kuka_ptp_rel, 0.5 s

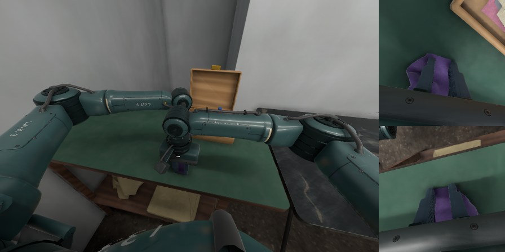R joints 86 -1 -89 95 86 -91 96, 343 99 15, 0 0 -100, 0 100 0, 23. L joints 90 34 -94 100 -87 86 88, 447 117 14, -5 -2 -100, 38 -93 0, 23. Torso joints 266. Base. Head 13 39. Camera 113 19 406, 76 17 -63, 22 -98 0

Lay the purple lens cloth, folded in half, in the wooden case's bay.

R: PTP_REL {A1 -0.37, A2 0.08, A3 -0.34, A4 0.01, A5 -0.45, A6 0.37, A7 -0.04}
R: GRIP(18.1)
L: PTP_REL {A1 -0.24, A2 -0.09, A3 -0.11, A4 -0.31, A5 -0.12, A6 -0.10, A7 -0.21}
L: GRIP(18.1)
